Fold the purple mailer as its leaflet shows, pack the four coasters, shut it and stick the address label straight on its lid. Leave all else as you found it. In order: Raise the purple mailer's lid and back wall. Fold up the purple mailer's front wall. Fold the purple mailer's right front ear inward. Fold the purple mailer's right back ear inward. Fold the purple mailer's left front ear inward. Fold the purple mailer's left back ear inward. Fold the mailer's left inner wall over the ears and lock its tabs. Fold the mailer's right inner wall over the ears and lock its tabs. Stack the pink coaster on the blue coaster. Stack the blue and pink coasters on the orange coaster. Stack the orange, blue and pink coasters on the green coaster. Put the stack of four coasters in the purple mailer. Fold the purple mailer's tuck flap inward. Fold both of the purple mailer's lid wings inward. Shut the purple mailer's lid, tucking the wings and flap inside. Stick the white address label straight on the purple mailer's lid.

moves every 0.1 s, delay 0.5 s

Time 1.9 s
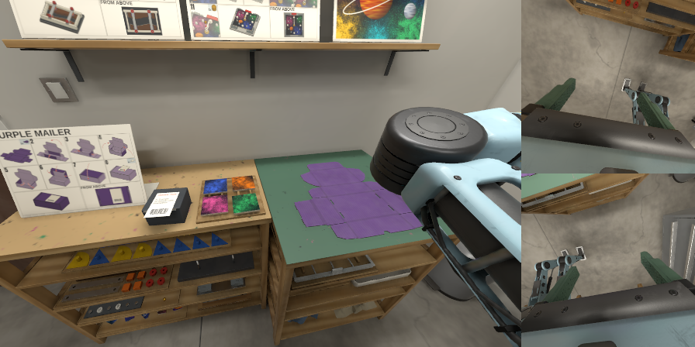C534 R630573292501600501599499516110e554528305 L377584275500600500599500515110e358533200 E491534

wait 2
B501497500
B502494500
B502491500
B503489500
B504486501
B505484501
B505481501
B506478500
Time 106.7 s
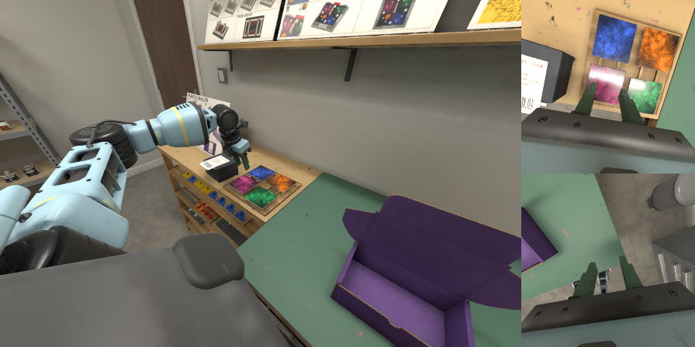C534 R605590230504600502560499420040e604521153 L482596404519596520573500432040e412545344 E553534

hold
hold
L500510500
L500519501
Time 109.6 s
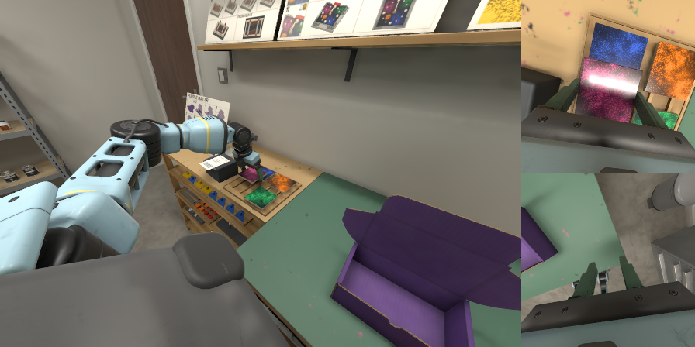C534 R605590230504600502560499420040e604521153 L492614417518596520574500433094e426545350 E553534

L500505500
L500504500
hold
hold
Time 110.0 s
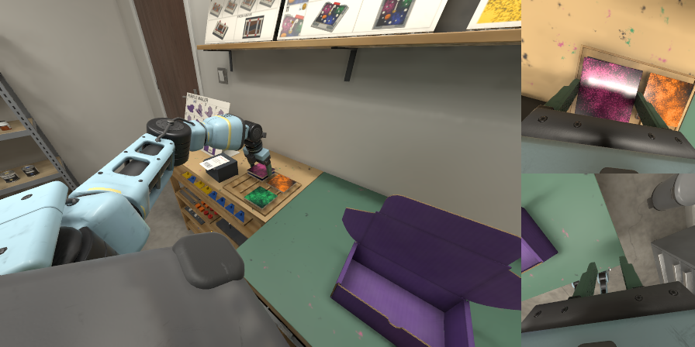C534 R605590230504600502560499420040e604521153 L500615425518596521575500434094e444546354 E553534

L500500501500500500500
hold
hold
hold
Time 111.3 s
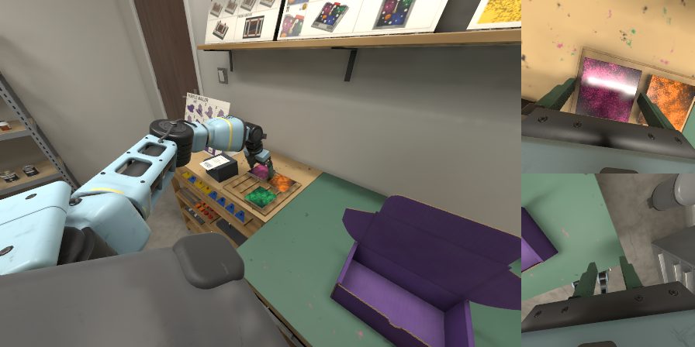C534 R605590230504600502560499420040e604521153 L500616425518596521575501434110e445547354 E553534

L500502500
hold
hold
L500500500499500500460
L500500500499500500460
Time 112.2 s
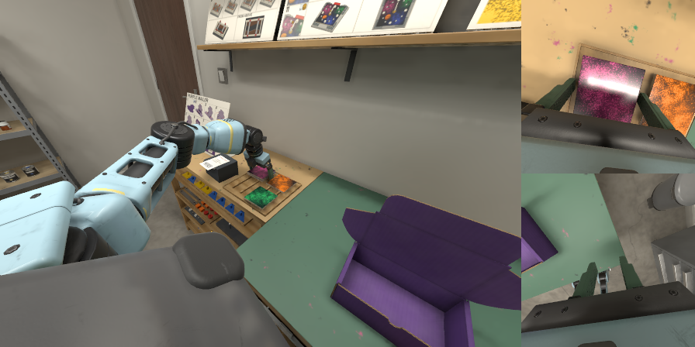C534 R605590230504600502560499420040e604521153 L500619425518596521575501434110e445548354 E553534

L502488498
L508487492
L516489484
L527492474500499499500
L536496467500498499500e504490500
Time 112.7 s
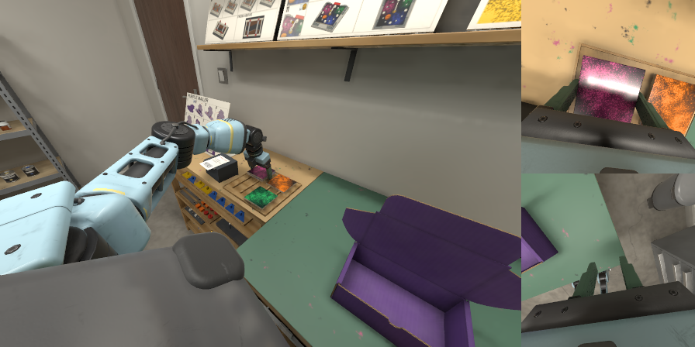C534 R605590230504600502560499420040e604521153 L500619425518596521575500434095e445548354 E553534

L538498465500498500500
L532500468
L521502479
L510503490
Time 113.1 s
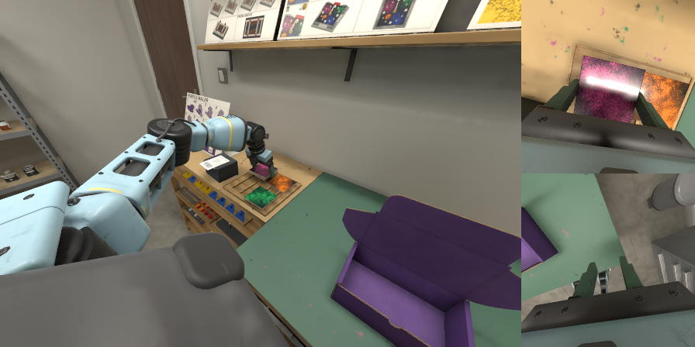C534 R605590230504600502560499420040e604521153 L504615422518596521575500434095e444546354 E553534

L504504496
L501505499
L500504500500499500500
L500502500
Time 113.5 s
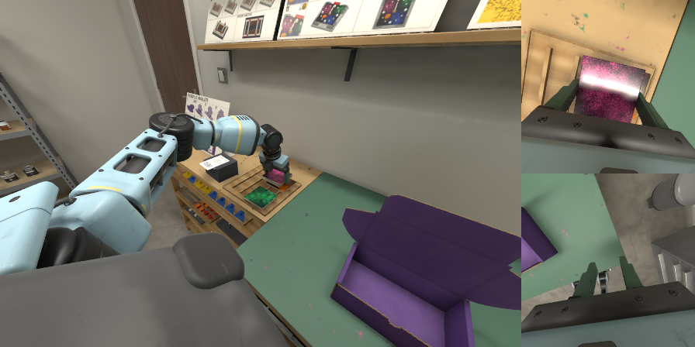C534 R604590230503600502560499420040e604521153 L518614408517596522577501436095e447542354 E553534

hold
hold
L500499500500500500500
hold
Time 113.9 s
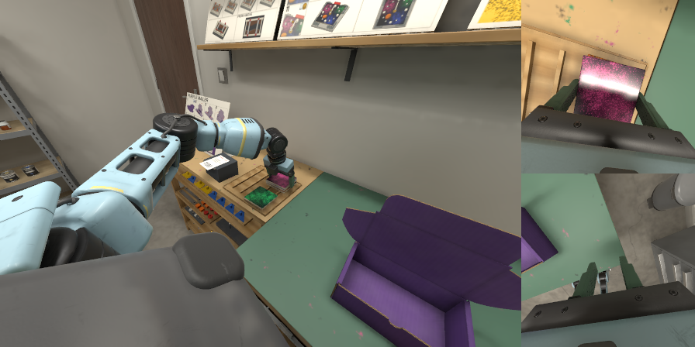C534 R605590230504600502560499420040e604521153 L521616405517596521577500436095e448543354 E553534

hold
hold
L500500500500500500515
hold
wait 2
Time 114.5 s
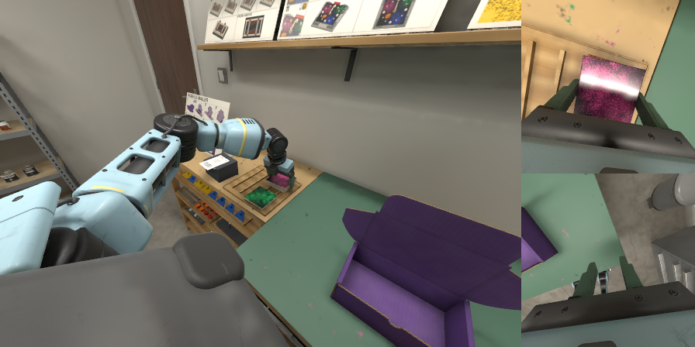C534 R604590229503600502560499420040e604521153 L521616405516596522578501437095e449543354 E553534

L500501500
L500506500500500499500
L500510500
L499508500
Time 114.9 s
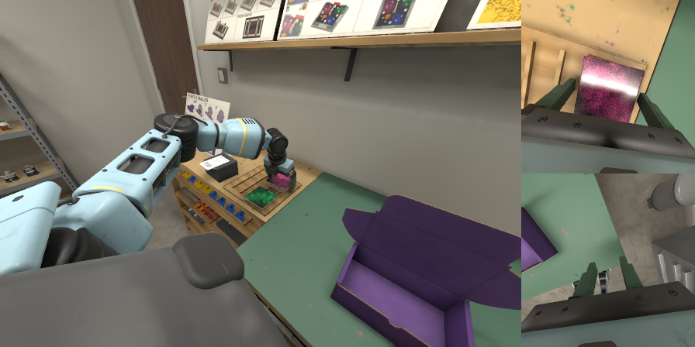C534 R605590230504600502560499420040e604521153 L521616405516596522578501437110e449543354 E553534

hold
hold
hold
L500500500499500500460
L500500500499500500460
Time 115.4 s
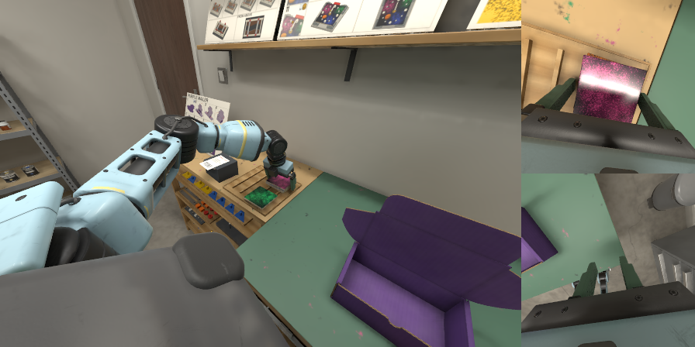C534 R605590230504600502560499420040e604521153 L521618405517596522578501437110e449544354 E553534

L501500500500500500460
L500501500500500500490
L500497500500500500490
L500492500500500500490
L497487496
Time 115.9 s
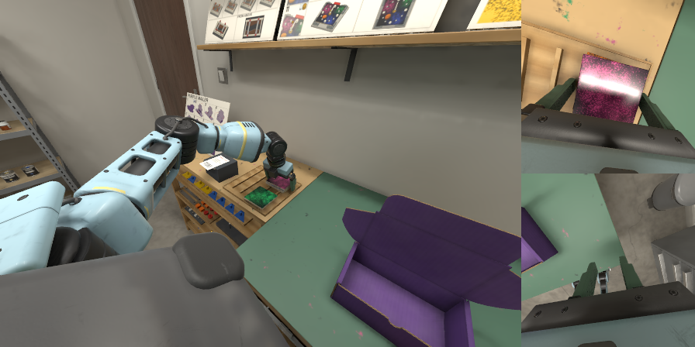C534 R605590230504600502560499420040e604521153 L521619405517596522578500437110e449544354 E553534

L491487489
L480489479501499500500
L468493468500498500500
L462496461500497500500e450501491
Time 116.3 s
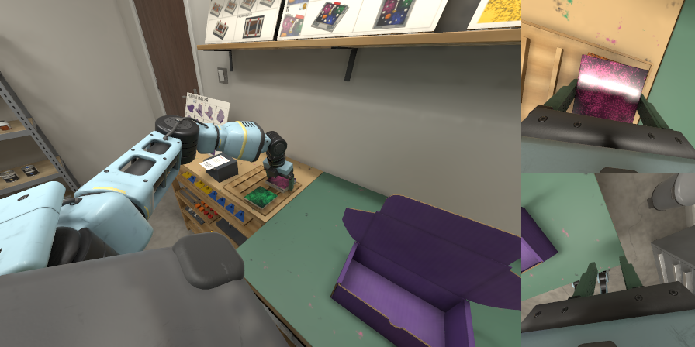C534 R604590229503600502560499420040e604521153 L521619405517596521578500437096e449544354 E553534

L462499460500497500500e451504487
L470501468e462506488
L481503481499499500500
L492504491
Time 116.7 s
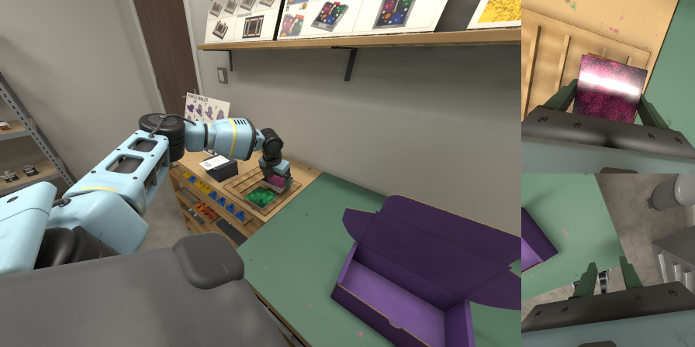C534 R604590229503600502560499420040e604521153 L515614398517596522578501438096e441543353 E553534

L498505497
L499504499
L500502500
L500502500
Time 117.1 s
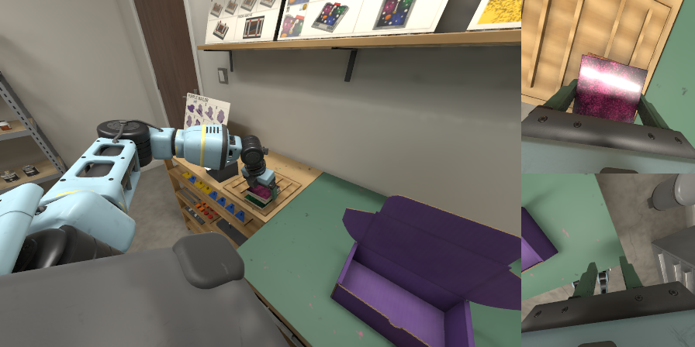C534 R605590230504600502560499420040e604521153 L501615384517596523580500440096e421545348 E553534

hold
hold
L500499500500500500500
hold
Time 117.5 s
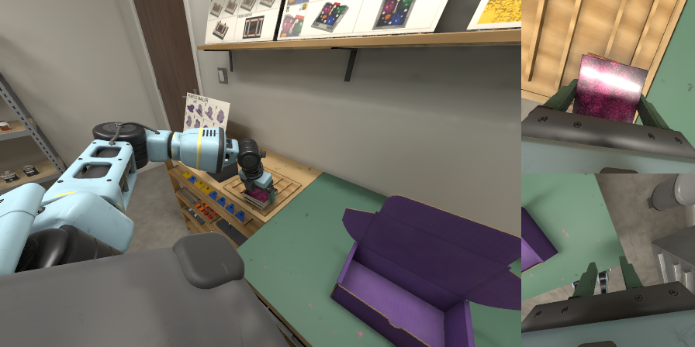C534 R605590230503600502560499420040e604521153 L500616382516596522580500441096e419546347 E553534

hold
hold
L500500500500500500514
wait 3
L500503500
L500508500500500499500
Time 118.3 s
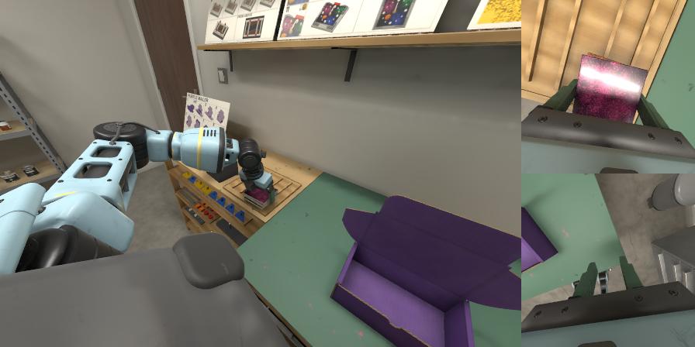C534 R605590230504600502560499420040e604521153 L500616382516596523580501441096e419546348 E553534

L500511500
hold
hold
hold
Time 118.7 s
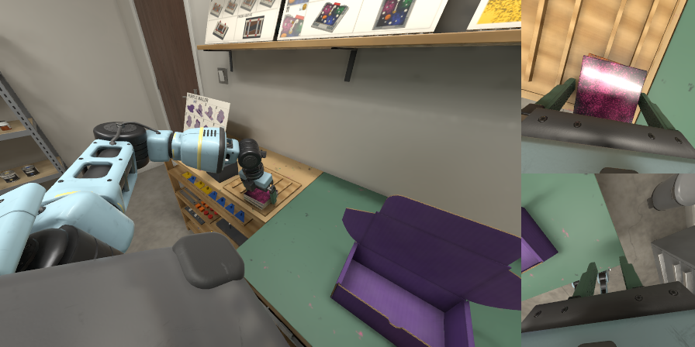C534 R605590230504600502560499420040e604521153 L500616383516596523580501441110e419546348 E553534

L500500500499500500460
L500500500499500500460
L500500500500500500460
L500500500501500500490
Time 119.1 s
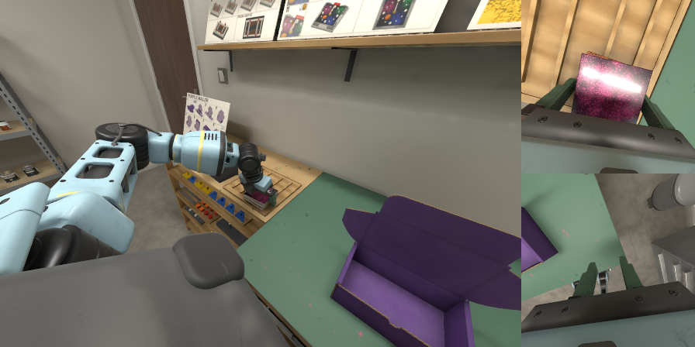C534 R605590230504600502560499420040e604521153 L500620382516596523580500441110e420546348 E553534

L500499500500500500490
L501491497500500500490
L503480493
L509474484501502500500
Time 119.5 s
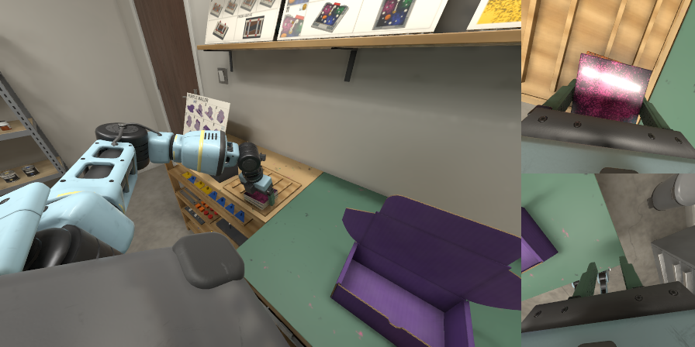C534 R605590230504600502560499420040e604521153 L499620383516596522580500441097e420546348 E553534

L513477473500503500500
L517481465500504500500
L519484461500504500500
L520486460500504500500e514492506
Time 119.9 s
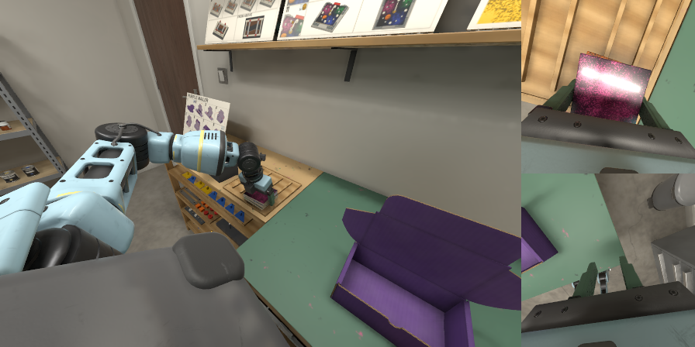C534 R605590229503600502560499420040e604521153 L499619382516596522580500441097e419546347 E553534

L520487459500505500500e517490504
L520487459500505500500e519489505
L519487460499504500500e522488505
L519486460499504500500
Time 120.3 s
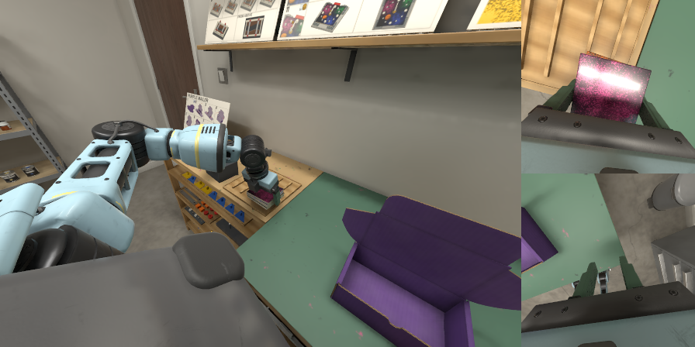C534 R605590230504600502560499420040e604521153 L505609372517596522578500438097e420545348 E553534

L519485459500505500500
L520486459500505500500
L520487459500504500500
L520487460500504500500
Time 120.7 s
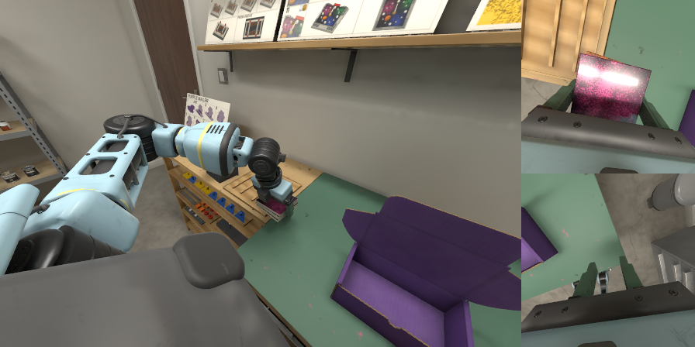C534 R605591230503600502560499420040e604521153 L513604354518596521574501433097e427541350 E553534

L519486459500505499500e536482498
L519487459499505500500
L520488459500504500500
L520491459500503500500
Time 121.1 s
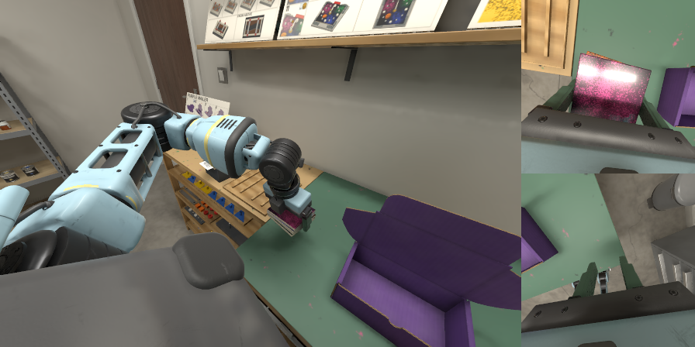C534 R604590229504600502560499420040e604521153 L522598337519596519569500428097e439535352 E553534

L520494459500503500500e543487489
L520497458499503500500e544489486
L519497460e543491483
L513498473500502499500e528494488
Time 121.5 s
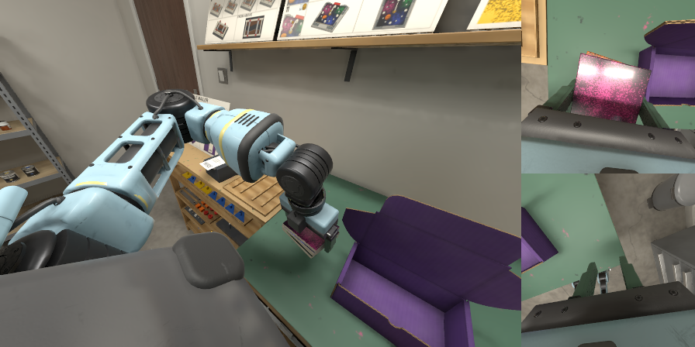C534 R605590230504600502560499420040e604521153 L529594322521596518565500424097e455529352 E553534

L505499489e511497494
hold
hold
hold
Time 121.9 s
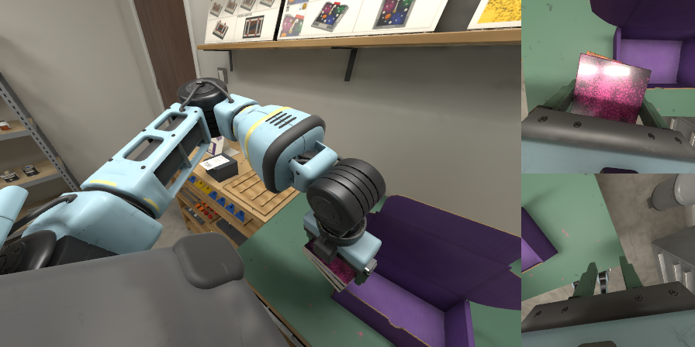C534 R605590230503600502560499420040e604521153 L539591302521596517561500421097e475524347 E553534

hold
B500499502
B499494509
B497486521
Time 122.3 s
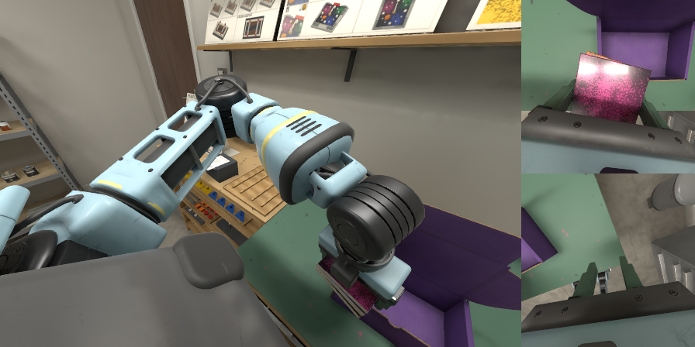C534 R605590230503600502560499420040e604521153 L543591294522596517560500420097e482522344 E553534

B496478532
B495472540
B494469545
B495470545
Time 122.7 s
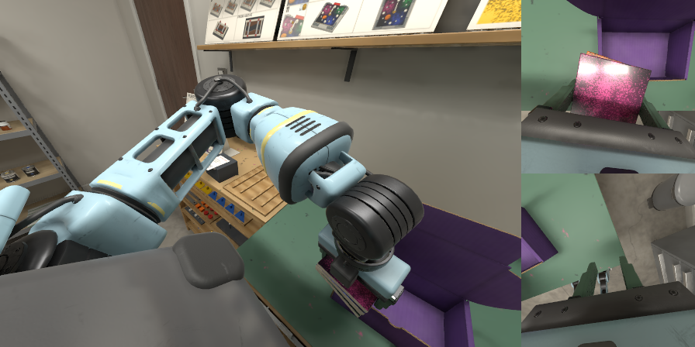C534 R605590230503600502560499420040e604521153 L543591295522596517560500420097e482522344 E553534

B495473541
B496477533
B497484523
B499493511
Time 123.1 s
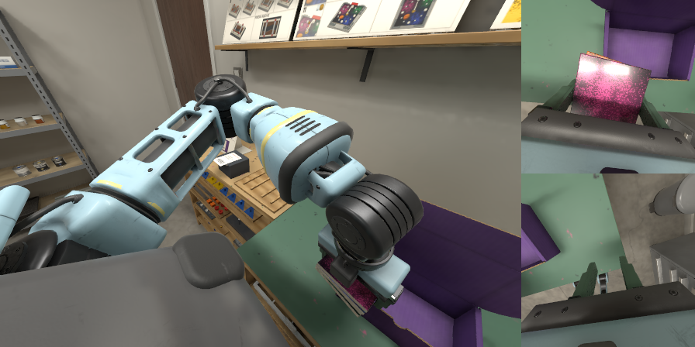C534 R605590230504600502560499420040e604521153 L543591295522596517560500420097e482522344 E553534

hold
hold
hold
hold
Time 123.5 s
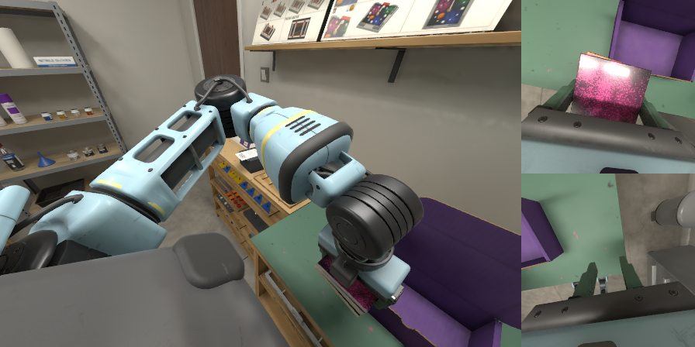C534 R605590230503600502560499420040e604521153 L543591295522596517560500420097e482522344 E553534

hold
hold
hold
E495500
